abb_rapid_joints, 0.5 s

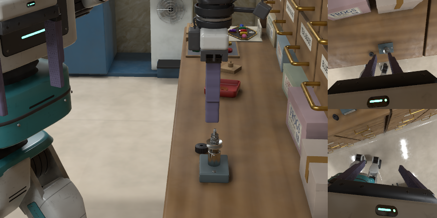R joints -15 137 46 121 -40 84 -126, 309 -208 1063, 0 0 -100, 0 -100 0, 128. L joints 114 7 -107 63 117 -90 78, 533 32 984, 0 0 -100, 43 -90 0, 42. Torso joints 288. Camera 923 -834 1400, -45 80 -40, 87 49 -1
T_ROB_R: MoveAbsJ [-14.6,136.5,46.4,121.2,-40.1,84.2,-125.9], vmax, fine, tool0;
T_ROB_R: g_MoveTo 128.0;
T_ROB_L: MoveAbsJ [114.2,6.8,-106.6,62.6,117.2,-89.8,78.1], vmax, fine, tool0;
T_ROB_L: g_MoveTo 41.6;
Set_torso [288.2];

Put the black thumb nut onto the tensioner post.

T_ROB_L: MoveAbsJ [114.9,20.1,-109.7,85.4,114.4,-82.2,85.2], vmax, fine, tool0;
